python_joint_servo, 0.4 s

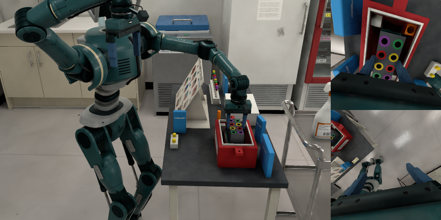R joints -6 133 37 92 -44 109 -153, 344 -335 571, 0 0 -100, 0 -100 0, 110. L joints 82 23 -96 65 -92 79 -22, 566 144 140, -1 0 -100, -91 -42 1, 56. Torso joints 456. Base. Camera 915 -1107 880, -44 77 -46, 88 48 -2
right.servo_j([-0.109, 2.315, 0.640, 1.604, -0.761, 1.903, -2.671])
right.gripper.move(0.110)
left.servo_j([1.433, 0.395, -1.683, 1.137, -1.610, 1.375, -0.381])
left.gripper.move(0.056)
torso.move(0.456)
base.move(0.000, 0.000, 0.000)

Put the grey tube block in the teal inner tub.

left.servo_j([1.417, 0.358, -1.675, 1.049, -1.576, 1.402, -0.437])
left.gripper.move(0.050)
